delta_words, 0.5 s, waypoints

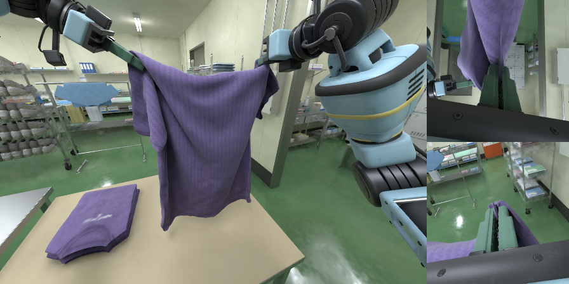R 141 -33 463, -29 20 94, 96 -1 30, 5. L -183 -23 409, 74 57 35, -32 -17 93, 3. Base. Head -5 25. Camera 1465, 0 42 91, 100 0 0

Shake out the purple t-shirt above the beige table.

R right 12 near 2 tipaway 0 close 5 L left 12 tipaway 0 close 2
